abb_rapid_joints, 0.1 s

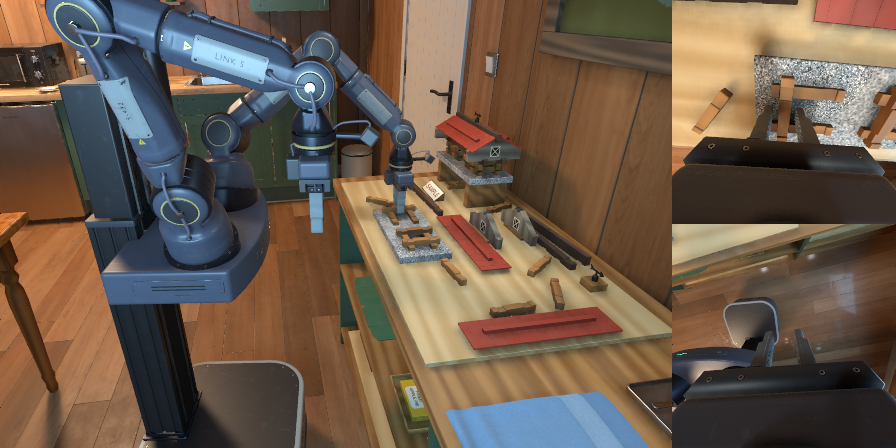R joints -5 -7 -14 113 -22 72 -2, 320 -330 283, 0 0 -100, 0 -100 0, 29. L joints -7 52 -16 83 -10 46 12, 546 226 55, 0 0 -100, 14 -99 0, 32. Torso joints 539. Base. Camera 345 -1008 610, 1 90 -44, 100 -2 -1
T_ROB_R: MoveAbsJ [-5.2,-6.6,-13.9,112.8,-22.4,71.6,-2.0], vmax, fine, tool0;
T_ROB_R: g_MoveTo 29.1;
T_ROB_L: MoveAbsJ [-7.3,51.8,-16.4,83.3,-10.3,45.7,12.1], vmax, fine, tool0;
T_ROB_L: g_MoveTo 32.1;
Set_torso [539.0];
Set_base [0.0,0.0,0.0];

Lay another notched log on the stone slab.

T_ROB_L: MoveAbsJ [-7.4,49.4,-16.2,83.4,-10.8,47.9,10.5], vmax, fine, tool0;
